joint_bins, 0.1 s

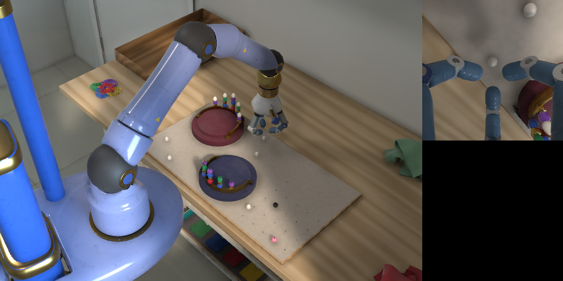R joints -18 48 -5 82 5 50 -119, 585 139 50, -1 0 -100, -66 75 0, 25, tips 0 -21 132, 18 10 132, -17 10 133. Torso joints 528. Base. Camera -158 -833 1141, 36 64 -68, 86 -50 -1

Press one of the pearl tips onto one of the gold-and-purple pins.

128 128 128 128 128 128 128 44 128 128 128 128 128 128 128 128 128 128 128 128 128
